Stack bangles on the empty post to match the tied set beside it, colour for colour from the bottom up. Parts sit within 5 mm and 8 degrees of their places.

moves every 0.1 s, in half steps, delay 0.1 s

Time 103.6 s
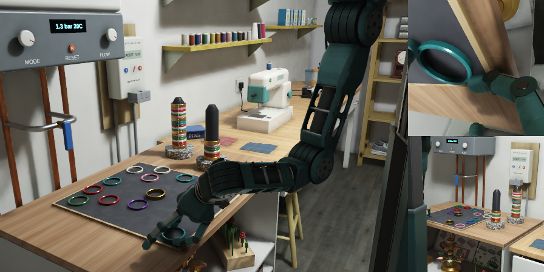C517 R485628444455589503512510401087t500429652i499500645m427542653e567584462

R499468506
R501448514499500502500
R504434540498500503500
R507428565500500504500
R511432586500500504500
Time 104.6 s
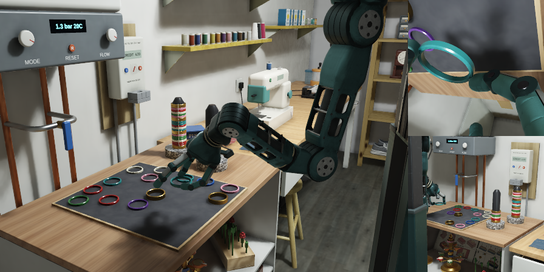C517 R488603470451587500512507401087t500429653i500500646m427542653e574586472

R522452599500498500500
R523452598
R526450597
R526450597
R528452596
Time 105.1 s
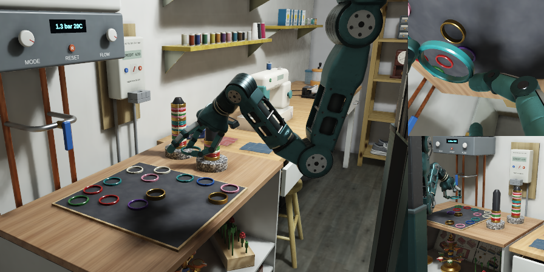C517 R495589499451587500514507401087t500429653i500500646m427542653e573586479

R528452596
R530452597
R529454599
R529456599503502499500
R529458599
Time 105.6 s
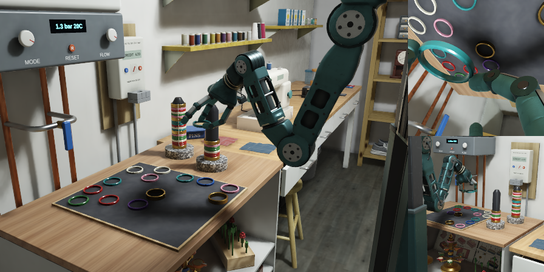C517 R503576526451587500514507401087t500429653i500500646m427542653e564583491

R530464602500502500500
R529470604500502500500
R526478604
R525486599500502500500
R518504579
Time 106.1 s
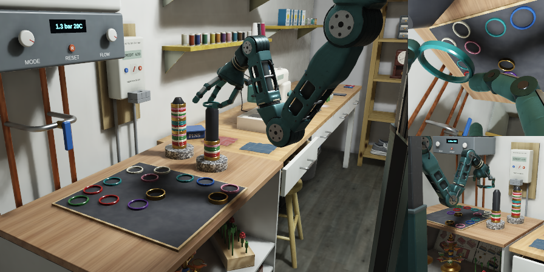C517 R511567553451587501513508401087t500429653i500500646m427542653e562576511

R511516551502502501500
R504514524
R501506505
hold
hold
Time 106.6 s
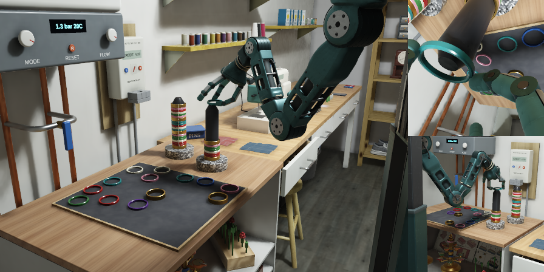C517 R513569566451587501512508401087t500429653i500500646m427542653e565574516

R489502498499502502500
R483506497495502504500
R486516496
R492526498497500501500
R497532498
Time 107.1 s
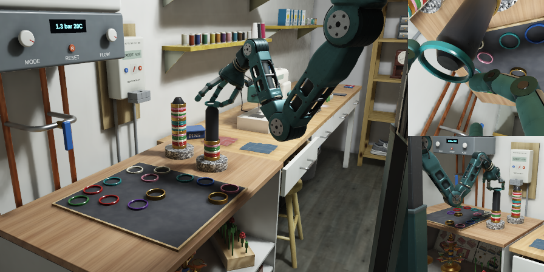C517 R511571565449586500511506401087t500429653i500500646m427542653e564575515

R498538499
R500552500
R500566500
R500576500
R500578500
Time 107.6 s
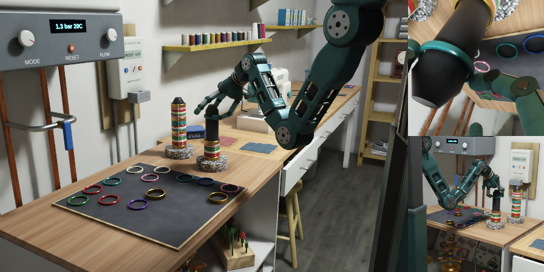C517 R511583565449586499511505401087t500429653i500500646m427542653e569580508

R501572498
R501560498
R500542500
R500526500
R500512500
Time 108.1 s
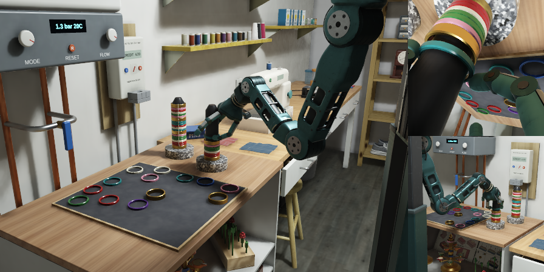C517 R511601565449586499511505401087t500430653i501500646m427542653e574584500

hold
hold
hold
hold
Rt500494500i495497496
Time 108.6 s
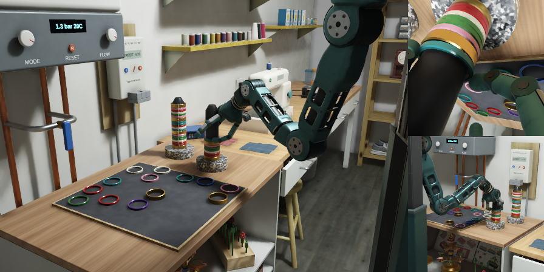C517 R511602565449586499511506401087t500430653i501500646m427542653e575584499

Rt500495500i493496494
Rt500495500i491495493
Rt500495500
Rt500494500i497498499
Rt500494499i503502503
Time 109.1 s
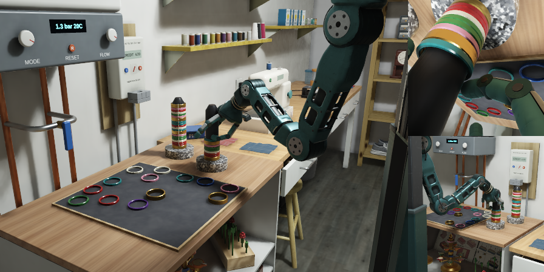C517 R511602565449586499511506401097t500422653i492496639m427542653e575584499

Rt500498500i505503504
Ri505503503
Rt500501500i503502502
Rt500501500
Ri502501502
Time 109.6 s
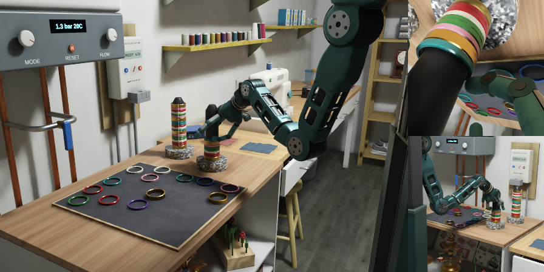C517 R511602565449586499511506401096t500419652i497498643m427542653e575584499

Ri503502502
R504500500i501501501
R518498501
R534496497500502500500
R547496479501510498500i499500499
R547504453501518494500
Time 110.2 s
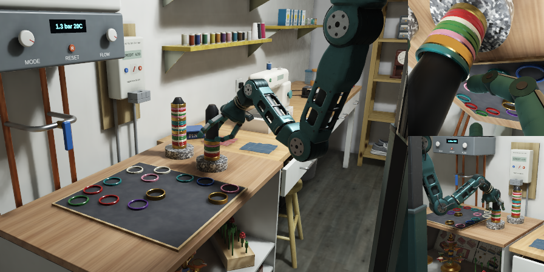C517 R514602565449586500510506401094t500419652i499499645m427542653e576584498

R519516422502524492500
R488526404505528491500
R455532408504524493500
R432532427503516495500
R412530461501504498500
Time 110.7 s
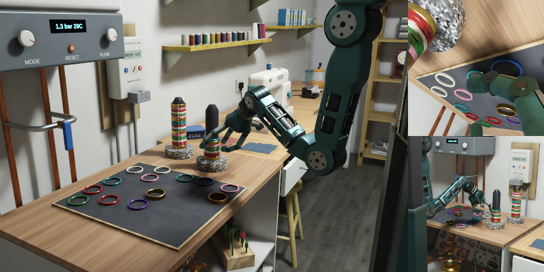C517 R516606546455589513489509401095t500419652i498499644m427542653e584588483

R398528490500494500500
R392526512498488499500
R394526525498486499500
R398528530499488502500
R405532529501490503500
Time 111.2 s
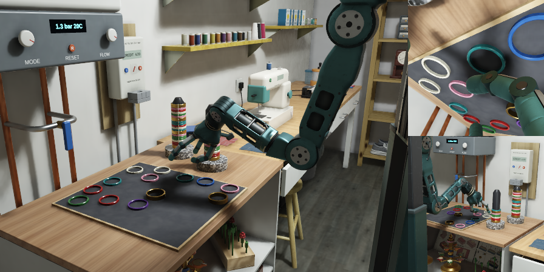C517 R490614543457589511494509401095t500419652i498499644m427542653e569585489

R424534522
R448532513500496500500
R475520506
hold
R500500500
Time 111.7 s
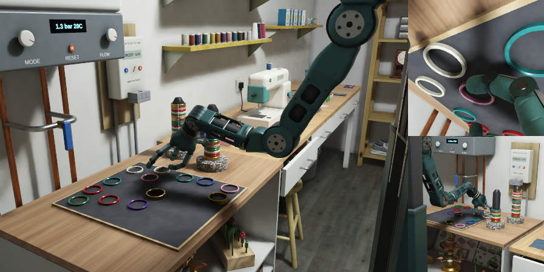C517 R472622548456590508499509400095t500419652i498499644m427542653e556579495

hold
R497500501
R486502501
R474504501
R468514499
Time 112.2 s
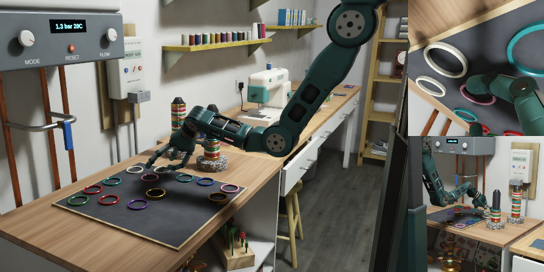C517 R471622548456589509499509400095t500419652i498499644m427542653e555578495

R468524499502502501500
R479528499
R491522499
R498514499
hold
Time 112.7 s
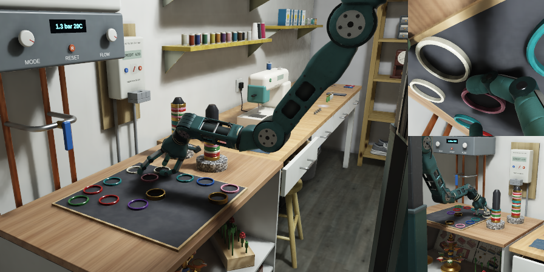C517 R464628548456589510498510400095t500419652i498499644m427542653e549575496

hold
Rt500512500i500500501
hold
Rt500512500i501500502
Rt500515499
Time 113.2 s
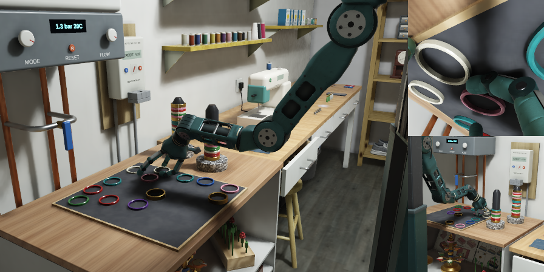C517 R464628548455589510498510401090t500426652i498499644m427542653e549575496

Rt500519500
Rt500522500i500500499
Rt500525502i498499498
Rt500522503i496498496
Rt500518503i494496494
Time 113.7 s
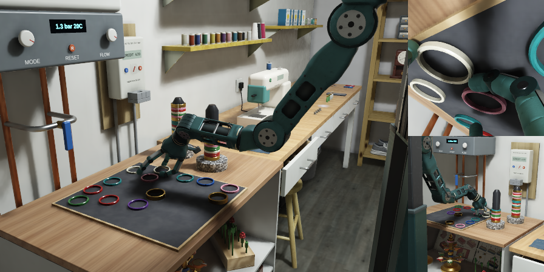C517 R464628548455589510498510401087t500429651i500500646m427542653e549575496

hold
hold
R503504499
hold
R503498499
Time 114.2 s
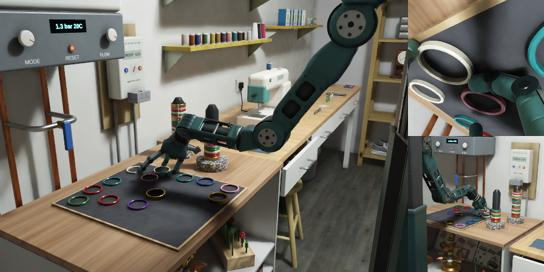C517 R464628548455589510498510401087t500429652i500500645m427542653e549575496

R503492499
R502474501
R504452500
R517428499497500501500
R530412497496502502500
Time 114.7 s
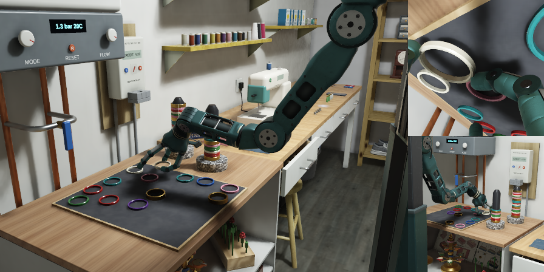C517 R465621548455589510498510400088t500430652i503501646m427542653e550576496

R540406499496502502500
R551406500496504502500
R555408502
R556408508497502501500
R556408512
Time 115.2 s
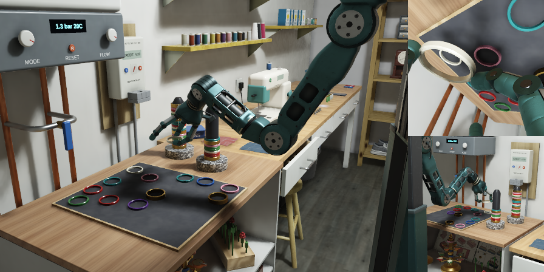C517 R476598547454588508495507400088t500430652i503502646m427542653e554578497

R557410518
R559414526500498500500
R562418533500494500500
R567426540498490499500
R572438548498486499500
